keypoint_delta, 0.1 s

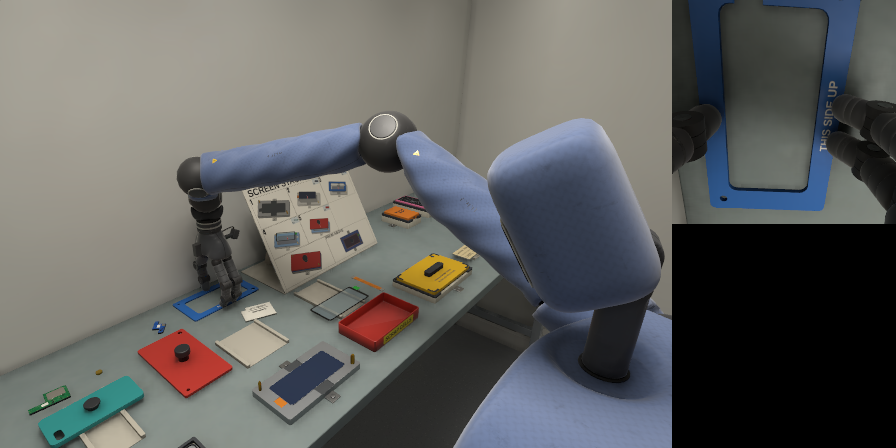R -315 608 995, 1 100 -1, 75 -1 -67, 80, tips 0 -58 177, 15 45 178, -15 45 178. Base. Camera 632, 0 39 92, 100 1 0

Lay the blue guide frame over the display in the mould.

R500496499511499491489499511t500521498i500485498m500484497 B500500500
